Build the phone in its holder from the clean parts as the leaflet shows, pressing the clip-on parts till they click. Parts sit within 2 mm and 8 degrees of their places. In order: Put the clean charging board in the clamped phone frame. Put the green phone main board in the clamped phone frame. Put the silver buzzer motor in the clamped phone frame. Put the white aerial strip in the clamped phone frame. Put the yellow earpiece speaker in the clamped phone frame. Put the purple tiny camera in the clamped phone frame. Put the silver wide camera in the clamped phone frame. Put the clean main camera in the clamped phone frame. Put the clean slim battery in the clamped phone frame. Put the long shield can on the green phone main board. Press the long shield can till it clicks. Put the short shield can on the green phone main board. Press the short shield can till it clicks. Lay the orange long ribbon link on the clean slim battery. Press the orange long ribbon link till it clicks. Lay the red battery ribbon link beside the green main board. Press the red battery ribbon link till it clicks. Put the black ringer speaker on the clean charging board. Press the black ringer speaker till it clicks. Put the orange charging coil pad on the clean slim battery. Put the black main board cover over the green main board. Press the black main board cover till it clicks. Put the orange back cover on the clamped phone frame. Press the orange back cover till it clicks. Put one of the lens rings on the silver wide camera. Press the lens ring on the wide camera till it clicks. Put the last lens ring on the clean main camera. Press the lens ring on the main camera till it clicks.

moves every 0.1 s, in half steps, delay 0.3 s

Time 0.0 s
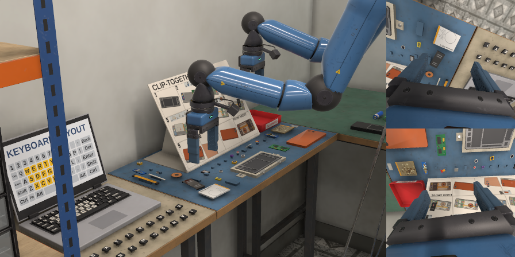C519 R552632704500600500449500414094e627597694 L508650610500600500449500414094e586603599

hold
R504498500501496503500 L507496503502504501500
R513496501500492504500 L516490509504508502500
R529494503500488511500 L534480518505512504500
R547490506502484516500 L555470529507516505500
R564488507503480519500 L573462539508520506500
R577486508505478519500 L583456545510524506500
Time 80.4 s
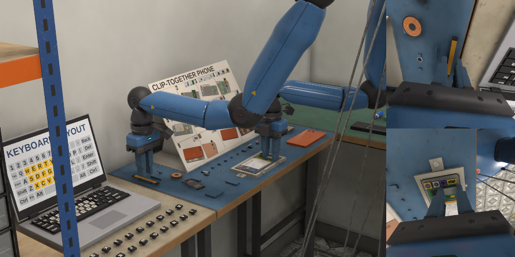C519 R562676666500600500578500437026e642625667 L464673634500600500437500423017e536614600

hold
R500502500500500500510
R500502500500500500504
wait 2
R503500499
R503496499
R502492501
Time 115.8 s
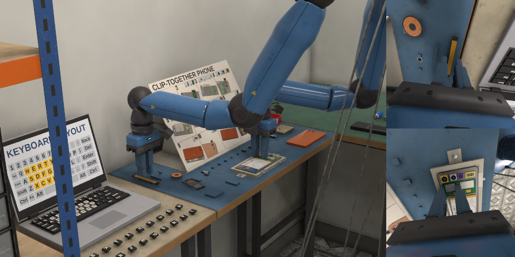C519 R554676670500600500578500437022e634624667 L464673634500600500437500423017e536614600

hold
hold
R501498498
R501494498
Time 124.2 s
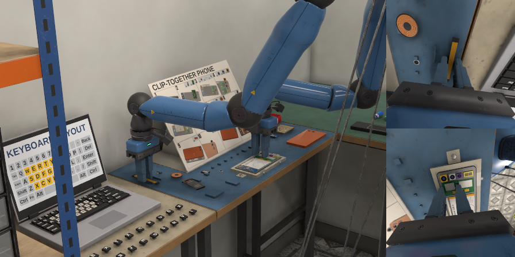C519 R555675670500600501578500437024e634624667 L463677634500600500437500422017e536614601

hold
R502502501
R500506500
R500506500
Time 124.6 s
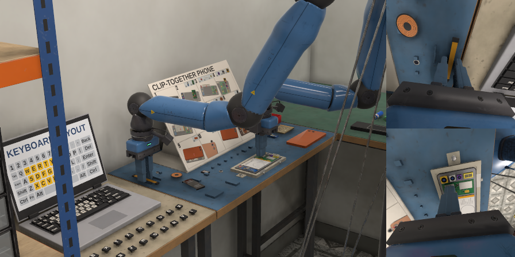C519 R555675671500600500578500437000e635624667 L464677634500600500437500422017e536614601

R500504500
hold
hold
hold
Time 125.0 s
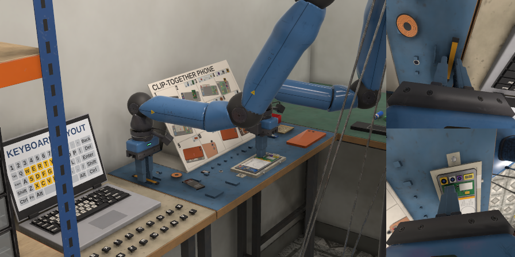C519 R555676671500600501578500437000e635624667 L464677634500600500437500422017e536614601

R500506500
R500510500
R502514501
R502520501
R500522500498500499500
R500528500
hold
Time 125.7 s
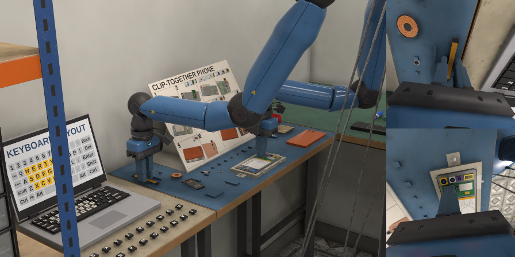C519 R555676671500600501578501437000e635624667 L464677634500600500437500422017e536614601

hold
hold
R500514500 L497498501
R500500500 L497492501
R500486500 L499484502
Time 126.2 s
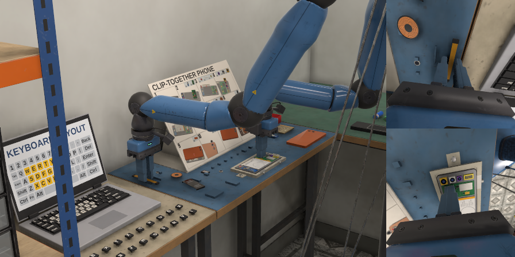C519 R555676671500600501577500437000e635624667 L464677634500600500437500422017e536614601

R502472501 L503480499
R513452510 L505480498
R527442524 L503486497
R550460547 L503492499
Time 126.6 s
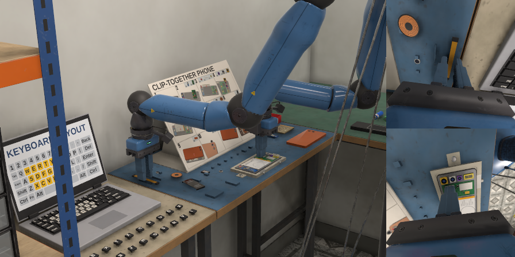C519 R555674671501600500578500437000e635624667 L463675634500600500437500422017e536614600

R569484568
R576496577 L499500502
R578500578
R580502579
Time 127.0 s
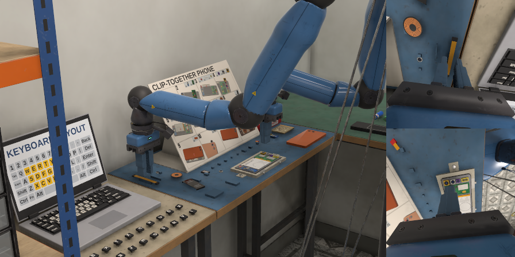C519 R563665678500600500578500437000e642625667 L464672634500600500437500422017e537614600

R580500579
R578500578
R577502575
R572504571
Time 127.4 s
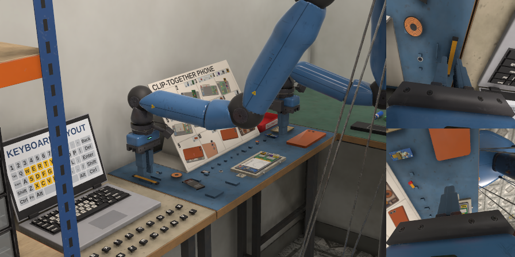C519 R580665696500600499578500437000e651624662 L464672634500600500437500422017e537614600

R563508563
R541514541
R522518520
R508512508
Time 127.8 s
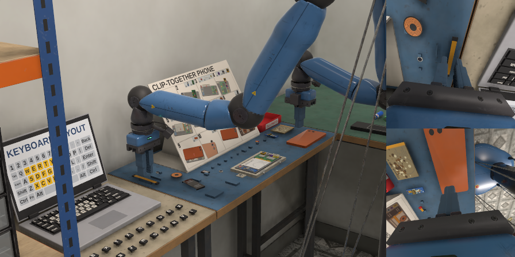C519 R596665711499600499578500437000e652623656 L464672634500600500437500422017e537614600

R501504503
hold
hold
L499504502
